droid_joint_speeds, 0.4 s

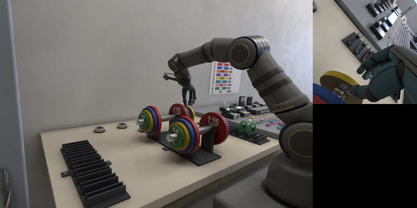R joints -18 30 -22 73 -27 77 91, 545 -74 152, 0 0 -100, 8 -100 0, 20, tips 13 23 104, 20 56 105, 5 56 105. Torso joints 452. Base. Camera -78 557 301, 80 -57 -18, -57 -82 4

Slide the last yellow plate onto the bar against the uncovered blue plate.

[0.71, -0.30, 0.35, 0.29, 0.78, -0.67, -1.74, 0.66, 0.000, -0.008, 0.000, 0.000, 0.008, 0.000, 0.000, 0.008, 0.000, 0.000, 0.000, 0.000, 0.000]
